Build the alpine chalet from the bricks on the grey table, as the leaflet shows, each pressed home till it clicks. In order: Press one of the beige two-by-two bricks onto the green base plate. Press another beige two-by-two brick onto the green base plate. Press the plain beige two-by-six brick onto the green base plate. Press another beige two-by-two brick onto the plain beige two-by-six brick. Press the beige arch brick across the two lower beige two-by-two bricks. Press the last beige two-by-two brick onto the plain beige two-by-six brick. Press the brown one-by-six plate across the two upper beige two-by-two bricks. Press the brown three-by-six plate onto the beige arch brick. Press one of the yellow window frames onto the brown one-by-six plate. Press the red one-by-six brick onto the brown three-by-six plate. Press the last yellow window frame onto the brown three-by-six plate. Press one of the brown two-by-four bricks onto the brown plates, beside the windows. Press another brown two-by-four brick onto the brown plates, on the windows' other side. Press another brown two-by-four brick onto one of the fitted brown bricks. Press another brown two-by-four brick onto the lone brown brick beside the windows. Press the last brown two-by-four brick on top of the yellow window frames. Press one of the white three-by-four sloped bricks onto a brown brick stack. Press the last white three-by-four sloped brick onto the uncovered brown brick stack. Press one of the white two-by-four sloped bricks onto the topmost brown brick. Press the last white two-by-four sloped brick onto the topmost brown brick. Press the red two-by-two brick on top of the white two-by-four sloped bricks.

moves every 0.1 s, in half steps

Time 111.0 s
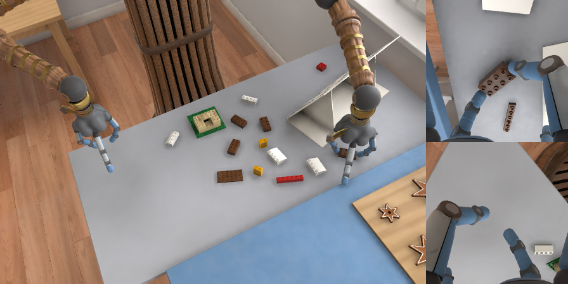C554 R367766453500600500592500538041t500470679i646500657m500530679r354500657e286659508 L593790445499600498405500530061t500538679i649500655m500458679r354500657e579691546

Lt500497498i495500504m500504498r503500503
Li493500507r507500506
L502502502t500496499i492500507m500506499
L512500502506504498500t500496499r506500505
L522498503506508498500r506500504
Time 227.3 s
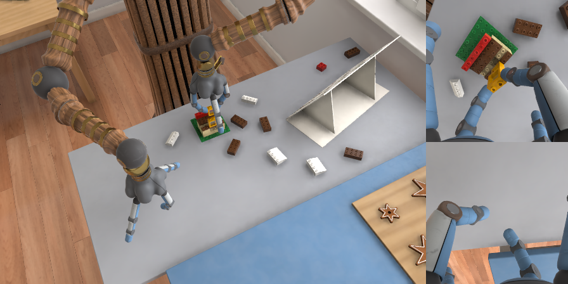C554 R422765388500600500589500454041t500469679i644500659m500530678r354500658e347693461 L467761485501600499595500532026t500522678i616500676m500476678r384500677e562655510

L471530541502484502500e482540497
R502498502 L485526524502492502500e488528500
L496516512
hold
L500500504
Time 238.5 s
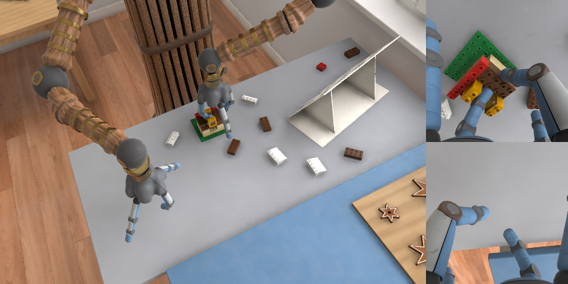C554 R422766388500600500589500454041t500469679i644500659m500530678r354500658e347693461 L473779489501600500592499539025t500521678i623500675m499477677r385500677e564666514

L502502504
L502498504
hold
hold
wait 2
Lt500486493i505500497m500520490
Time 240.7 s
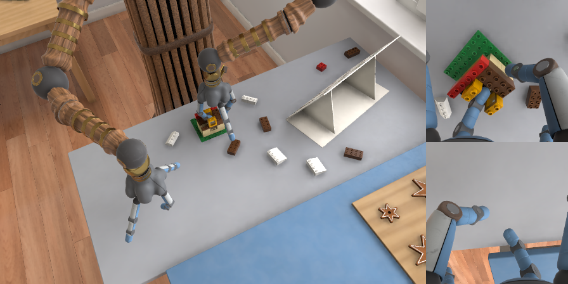C554 R422766388500600500589500454041t500469679i644500659m500530678r354500658e347693461 L473778489501600500592499539044t500532679i642500661m500468679r355500658e564665514

L500494504
L502488504i503500497
L502478502i503500497
L502460498500502500500i503500497e504470494
L506446490500508500500i507500494
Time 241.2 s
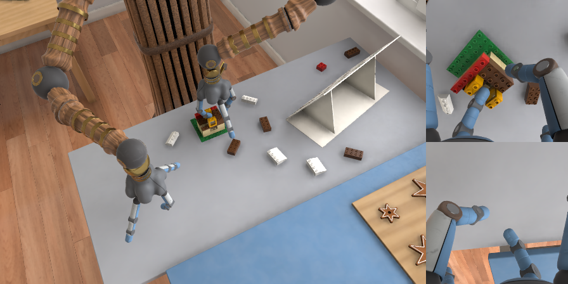C554 R422766388500600500589500454041t500469679i644500659m500530678r354500658e347693461 L473773489501600500592499539045t500532679i639500664m500468679r354500657e565662514

L515452470500524500500
L525474451500542500500i508500493
L534500433500554500500i503500497
L540524423500560500500e492482490
L538544425500558502500e484500488
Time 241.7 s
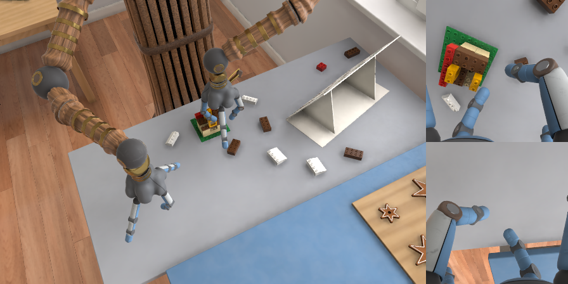C554 R422766388500600500589500454041t500469679i644500659m500530678r354500658e347693461 L480769474501600500600499499045t500532679i646500658m500468679r354500657e565652511

L536556433500554502500e482516489
L529554449498544500500e482524491
L523544461496534500500e484522494
L515530476498522500500
L508518488498512500500
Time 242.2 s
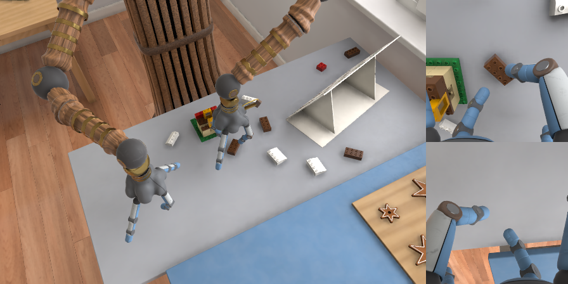C554 R422766388500600500589500454041t500469679i644500659m500530678r354500658e347693461 L487782460500600501593500462045t500532679i646500657m500468679r354500657e561656509

hold
L502500500
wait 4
L500498502
hold
hold
hold
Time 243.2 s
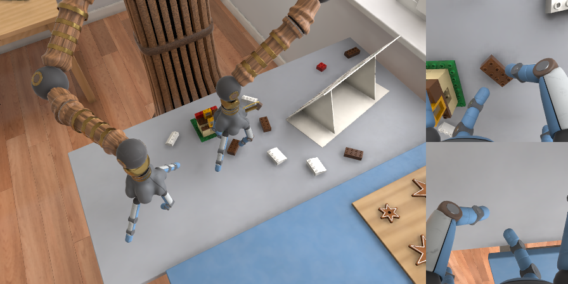C554 R422766388500600500589500454041t500469679i644500659m500530678r354500658e347693461 L487783459500600500592500461045t500532679i646500657m500468679r354500657e561657509

L500506502
L502514502
L502524502
L500530504
L500526504
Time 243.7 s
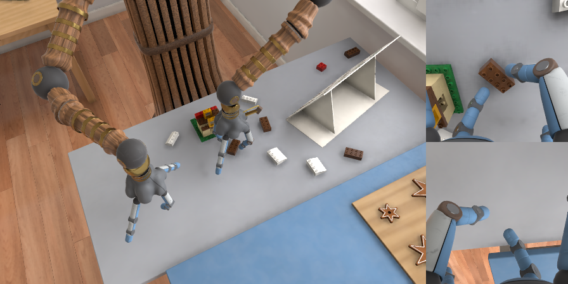C554 R422766388500600500589500454041t500469679i644500659m500530678r354500658e347693461 L487789459500600500592500460045t500532679i646500657m500468679r354500657e559661509

L502516502
hold
hold
hold
Lt500495500m500505500
hold
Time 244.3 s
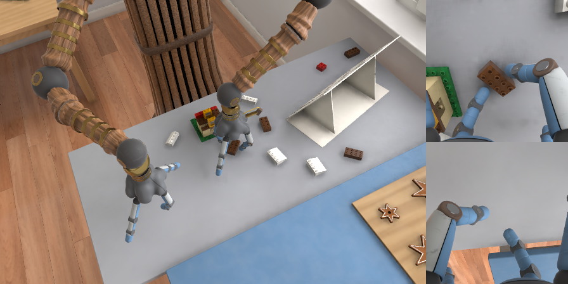C554 R422766388500600500589500454041t500469679i644500659m500530678r354500658e347693461 L487790459500600500592500460043t500531679i646500657m500468679r354500657e559662509

Lt500495500m500505500
Lt500495500m500505500
Lt500495500m500505500
Lt500495500m500505500
Lt500499500m500501500
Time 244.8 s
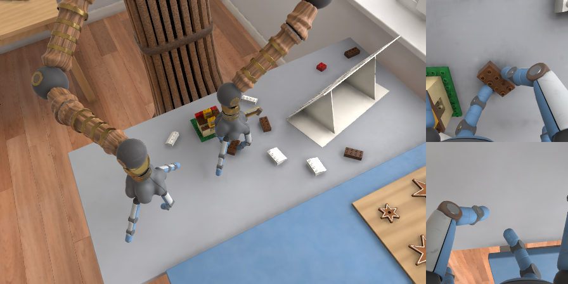C554 R422766388500600500589500454041t500469679i644500659m500530678r354500658e347693461 L487790459500600500592500461029t500523680i646500657m500475680r354500657e559662509

Lt500493496i497500503m500511494r503500503
Lt500486492i493500506m500521488r506500505
Lt500481489i493500506m500528483r508500506
L500494502i492500506m500526484r508500506
L500482504i492500506r508500506e500486496
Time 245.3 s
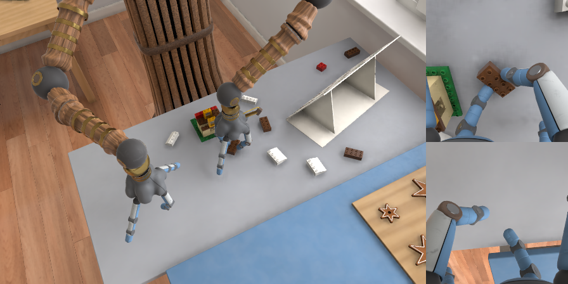C554 R422766388500600500589500454041t500469679i644500659m500530678r354500658e347693461 L487789459500600500592500461025t500522678i638500664m500477678r363500664e559662509

L494462508500496500500i492500506m500526485r508500505e504476496
L484440516500488500500i492500505r508500505e506468496
L473422525500476500500i492500505r508500505e510462498
L461412533500468500500i492500505r508500504e506460496
L451418541502462500500i492500505r508500504e500468494
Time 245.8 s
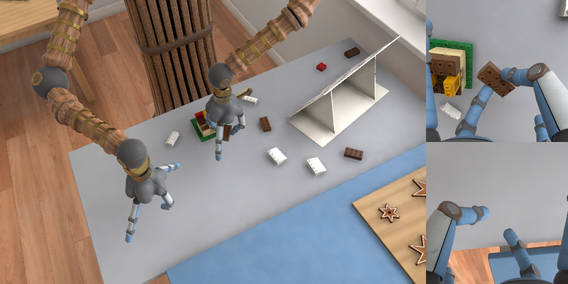C554 R422766388500600500589500454041t500469679i644500659m500530678r354500658e347693461 L480771465500600499598500480025t500522678i625500673m500477678r376500672e562652509

L445436544502458500500i493500504r507500504e490480490
L436462552502450500500e482502487
L428482558502444500500r504500503e472524485
L430496558500446500500i498500501r505500503e468534485
L441502550500454500500e470532487
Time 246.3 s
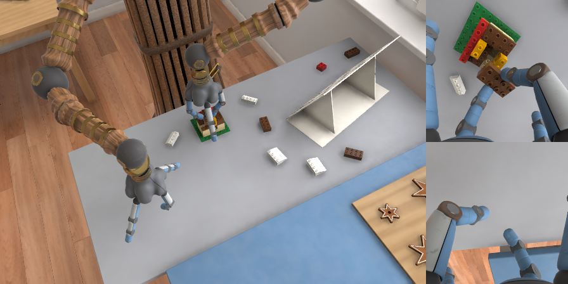C554 R422766388500600500589500454041t500469679i644500659m500530678r354500658e347693461 L463764478501600499596500527025t500522678i620500676m500477678r383500677e556653506

L461508535500466500500e476528491
L477512521502482502500e484522496
L490510512502492502500
hold
hold
